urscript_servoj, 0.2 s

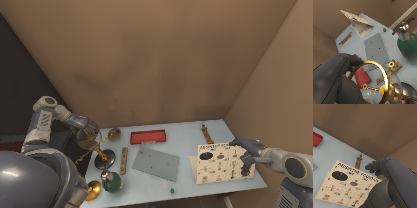R joints 49 22 -38 129 27 -108 -4, 402 -231 476, 0 0 -100, 98 20 0, 96, tips 15 -12 123, 21 106 124, 4 106 125, -13 107 122, -28 104 102. L joints 83 57 -52 57 77 -111 -107, 342 529 379, 0 1 -100, -26 97 1, 96, tips 16 13 122, 21 -108 123, 4 -107 125, -12 -102 122, -28 -102 104. Torso joints 832. Base. Head 18 43. Camera 111 27 959, 70 22 -68, 30 -95 0
servoj([0.8627, 0.3869, -0.6567, 2.2494, 0.4734, -1.8778, -0.0641]) # right
rq_move(0) # right
set_thumb([0.015, -0.012, 0.123]) # right
set_index([0.021, 0.106, 0.124]) # right
set_middle([0.004, 0.106, 0.125]) # right
set_ring([-0.013, 0.107, 0.122]) # right
set_little([-0.028, 0.104, 0.102]) # right
servoj([1.4470, 0.9889, -0.9152, 0.9863, 1.3372, -1.9346, -1.8759]) # left
rq_move(0) # left
set_thumb([0.016, 0.013, 0.122]) # left
set_index([0.021, -0.108, 0.123]) # left
set_middle([0.004, -0.107, 0.125]) # left
set_ring([-0.012, -0.102, 0.122]) # left
set_little([-0.028, -0.102, 0.104]) # left
set_torso([0.832])
set_base([0.000, 0.000, 0.0000])
set_head([0.3084, 0.7456])

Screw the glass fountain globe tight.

servoj([0.8630, 0.3859, -0.6571, 2.2478, 0.4727, -1.8761, -0.0653]) # right
servoj([1.4386, 1.0065, -0.9478, 0.9593, 1.3657, -1.9349, -1.9141]) # left
rq_move(14) # left
set_thumb([0.011, -0.023, 0.125]) # left
set_index([0.020, -0.088, 0.128]) # left
set_middle([0.004, -0.097, 0.126]) # left
set_ring([-0.011, -0.097, 0.123]) # left
set_little([-0.028, -0.102, 0.103]) # left
set_base([0.000, 0.000, 0.0002])
